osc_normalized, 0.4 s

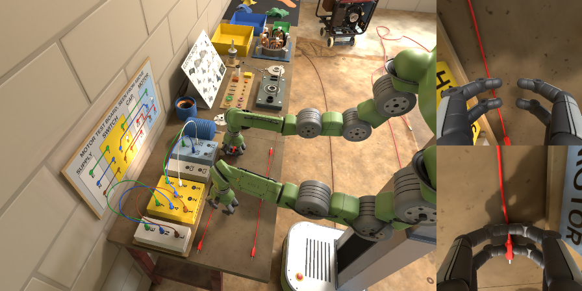R 623 -192 1, 0 0 -100, 100 -9 0, 0, tips 18 -6 130, 18 4 130, -18 12 129, -18 -11 129. L 602 124 29, 0 0 -100, -97 26 0, 22, tips 18 19 131, 18 -19 131, -18 -19 130, -18 19 131. Base. Camera 478 630 1042, 17 -63 -76, -97 -24 -1

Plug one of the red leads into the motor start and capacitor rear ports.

[-0.253, -0.217, 0.110, 0.002, 0.009, -0.028, 1.00, 0.000, 0.007, 0.000, 0.000, -0.005, -0.010, 0.000, -0.006, -0.002, 0.000, 0.008, -0.008, 0.000, 0.008, 0.000, 0.000, 0.000, 0.000, 0.65, 0.000, 0.000, 0.000, 0.000, 0.000, 0.000, 0.000, 0.000, 0.000, 0.000, 0.000, 0.000, 0.000, 0.000, 0.000]
